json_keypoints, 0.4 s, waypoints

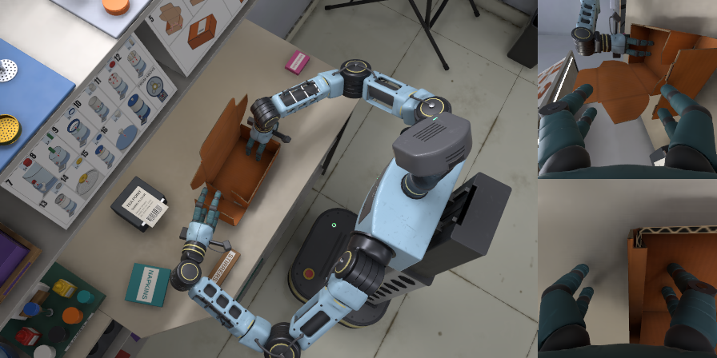R 493 -65 18, 3 -4 -100, -1 100 -4, 102, tips 18 -58 131, 19 60 131, -19 58 131, -19 -58 131. L 497 235 164, 24 -93 -27, -6 27 -96, 88, tips 19 51 131, 19 -53 131, -19 -53 131, -19 53 131. Base. Camera 225 529 1491, 12 -31 -94, -88 -48 5
{"right": {"points": [489.5, -60.0, 138.0, 493.9, -125.8, 20.8, 492.9, -4.3, 15.6], "thumb": [18.2, -58.2, 131.1], "index": [18.6, 59.5, 130.7], "middle": [-18.6, 58.1, 130.9], "ring": [-18.6, -58.2, 131.1]}, "left": {"points": [467.8, 346.2, 197.0, 493.6, 248.9, 112.3, 500.6, 220.2, 216.2], "thumb": [18.8, 51.4, 131.5], "index": [18.6, -52.8, 131.0], "middle": [-18.6, -52.7, 131.0], "ring": [-18.6, 52.7, 130.9]}, "base": [0.0, 0.0, 0.000]}

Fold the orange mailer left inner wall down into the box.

{"right": {"points": [488.7, -57.1, 129.6, 493.9, -120.1, 14.5, 493.2, -13.9, 5.7], "index": [18.6, 48.0, 133.6], "middle": [-18.6, 58.8, 131.0], "ring": [-18.6, -58.3, 130.7]}, "left": {"points": [468.6, 268.9, 226.2, 491.9, 178.2, 133.4, 500.9, 141.4, 235.6], "thumb": [18.8, 52.2, 131.5], "index": [18.6, -53.1, 130.9], "middle": [-18.6, -53.0, 130.9], "ring": [-18.6, 53.0, 131.3]}, "base": [0.0, 0.1, 0.000]}
